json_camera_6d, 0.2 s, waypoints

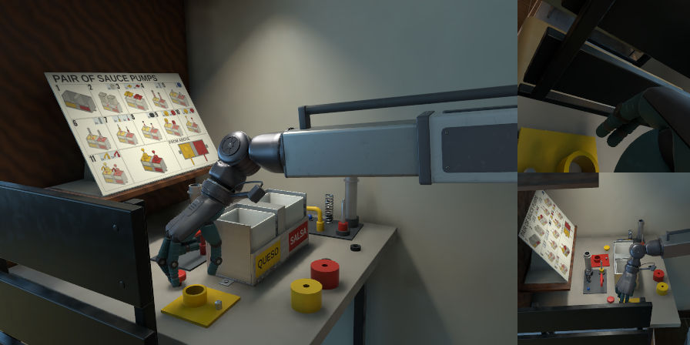R -117 179 713, 3 98 22, -88 13 -46, 55, tips 15 13 122, 24 83 123, 6 82 123, -9 31 78, -19 32 70. Base. Camera 388, -3 -98 -22
{"arm": {"position": [-0.117, 0.179, 0.713], "rotation": [0.476, 0.180, -0.861, -0.879, 0.128, -0.460], "gripper": 0.055, "thumb": [0.015, 0.013, 0.122], "index": [0.024, 0.083, 0.123], "middle": [0.006, 0.082, 0.123], "ring": [-0.009, 0.031, 0.078], "little": [-0.019, 0.032, 0.070]}, "base": [0.000, 0.000, 0.000]}

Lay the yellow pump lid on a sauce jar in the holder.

{"arm": {"position": [-0.116, 0.208, 0.719], "rotation": [0.476, 0.180, -0.861, -0.879, 0.129, -0.459], "gripper": 0.056, "thumb": [0.015, 0.013, 0.122], "index": [0.024, 0.083, 0.123], "middle": [0.006, 0.082, 0.123], "ring": [-0.008, 0.031, 0.077], "little": [-0.018, 0.033, 0.070]}, "base": [-0.001, 0.000, 0.000]}
